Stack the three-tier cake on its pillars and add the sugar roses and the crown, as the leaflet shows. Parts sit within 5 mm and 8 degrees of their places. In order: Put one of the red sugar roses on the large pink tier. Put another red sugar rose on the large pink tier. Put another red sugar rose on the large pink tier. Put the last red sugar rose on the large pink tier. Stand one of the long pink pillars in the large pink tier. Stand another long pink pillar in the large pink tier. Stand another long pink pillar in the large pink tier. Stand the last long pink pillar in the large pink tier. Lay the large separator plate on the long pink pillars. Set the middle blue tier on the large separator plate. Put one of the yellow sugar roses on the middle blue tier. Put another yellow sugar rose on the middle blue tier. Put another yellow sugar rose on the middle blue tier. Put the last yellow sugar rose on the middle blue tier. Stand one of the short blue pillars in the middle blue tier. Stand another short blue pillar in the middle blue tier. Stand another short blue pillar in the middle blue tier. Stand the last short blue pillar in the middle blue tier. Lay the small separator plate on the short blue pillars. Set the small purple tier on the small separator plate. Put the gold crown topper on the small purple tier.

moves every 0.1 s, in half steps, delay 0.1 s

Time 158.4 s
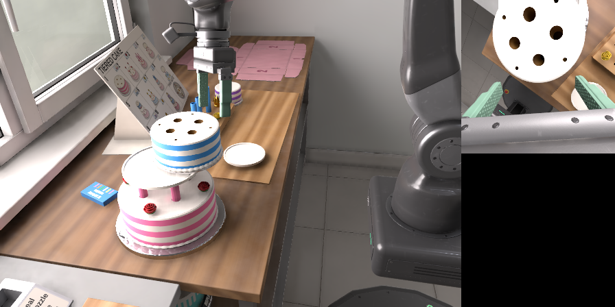C532 R482591445495598480455515588110e563496424

R489490499530482498500
R494502500524486497500
R500510500517492495500
R501508502509496495500
hold
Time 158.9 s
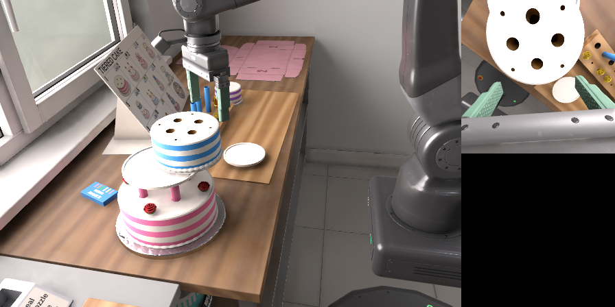C532 R480591445500600499446501584110e562496421

hold
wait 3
R502502499
hold
hold
hold
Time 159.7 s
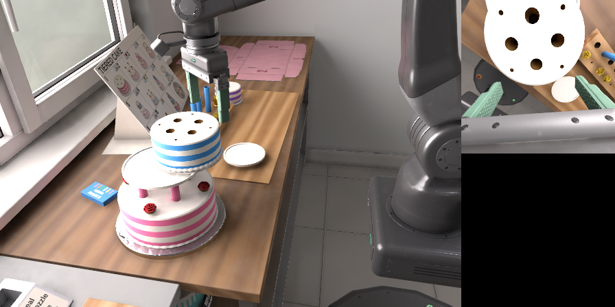C532 R480591445500600500446500584110e561496421

R504518499
R506540498501502502500
R504556499
R502560499
R499554498
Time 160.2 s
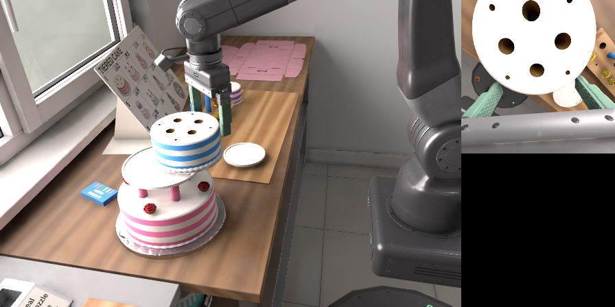C532 R480601445500600500446500584110e559497421

R497544497
R495524495
R491508492
R489498491500500500500
R489498491
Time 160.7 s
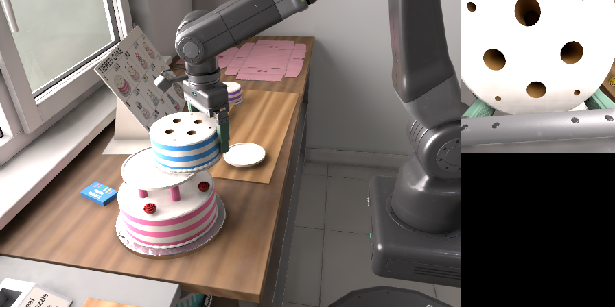C532 R479609444500600500446500584110e553499422

R487498491
R487498491
R489498491
R490498493
R490498493
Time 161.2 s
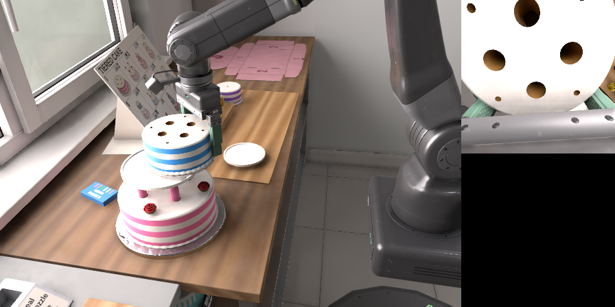C532 R475608441500600500446500584110e550500421

R487498491
R487500491
R489500491500502500500
R489500491
R489500491
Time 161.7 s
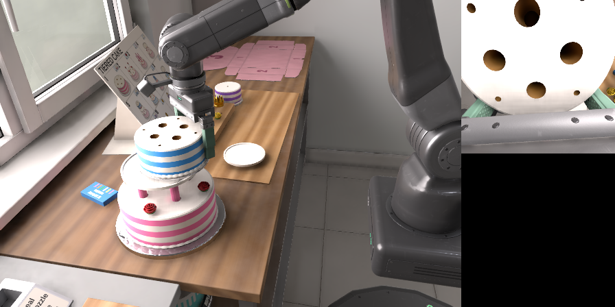C532 R471608439500600500447500585110e548501420

R489500491
R489500491
R487500491
R488500493
R490498493
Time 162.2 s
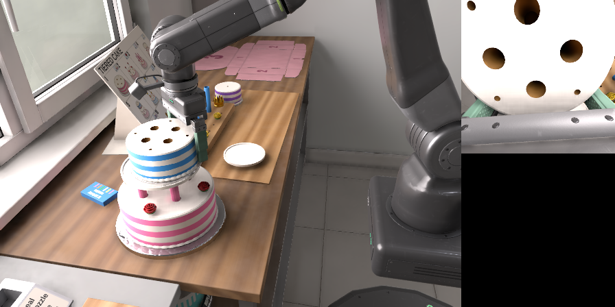C532 R467609437500600500447500585110e545503419

R491498492
R495498495
hold
R504498501
R509492504
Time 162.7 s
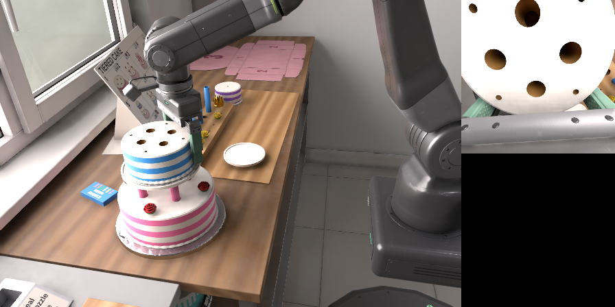C532 R466609436500600500447500585110e544503419

R510468506
R510442506
R507424504
R504422501
R502450499
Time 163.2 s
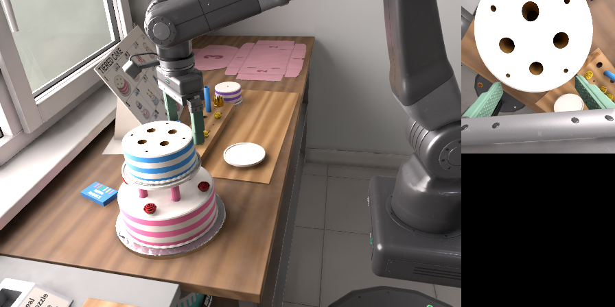C532 R468596437500600500447500585110e550500419

R502482499
hold
hold
R502480501501504502460
R504464507499508504460
R514474527498514507460
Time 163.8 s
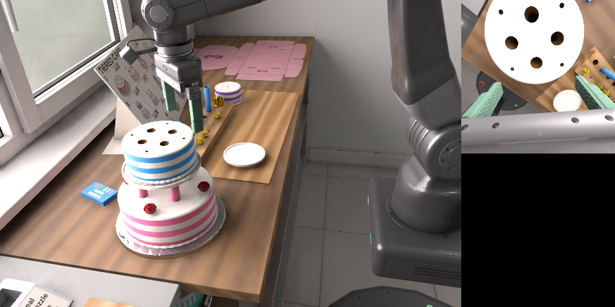C532 R467589437499600500449499586109e554499419

R524500547498518509460
R527530565499524511460
R523550574498530513460
R516562577498534515500
R509564574498534515500
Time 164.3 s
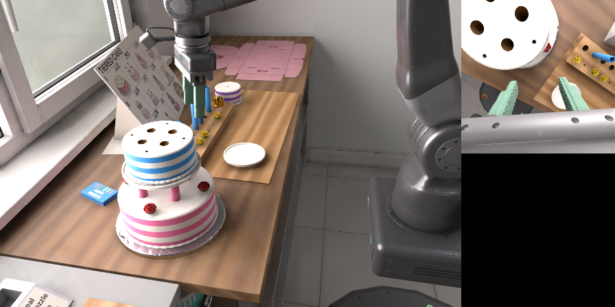C532 R473595452489599499469498595040e557497425

R501564568499534517500
R492564567499536517500
R483568563498536515500
R471572560498534515500
R462578550498532515500
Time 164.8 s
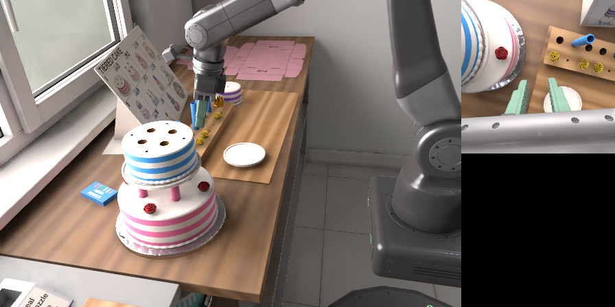C532 R470613471475597503502498600030e548502433

R458580541500530515500
R465572524499522511500
R480554510500514508500
R494528502
R499508498501502502500
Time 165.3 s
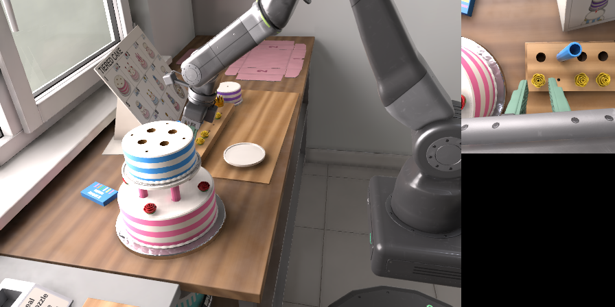C532 R462631479467594507522500598030e536510438

R502498499
hold
R502500499
R501512498
R501524498
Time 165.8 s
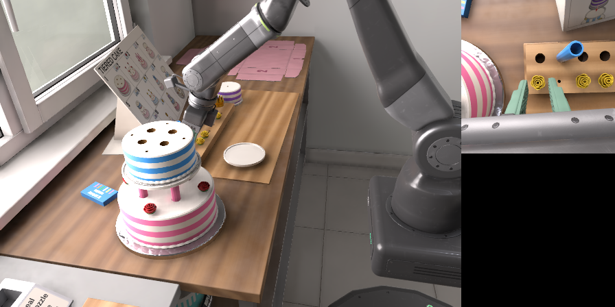C532 R462633478466594508523500597030e535511438

R499532498
R501532498
R502524499
R502514499
R502506499
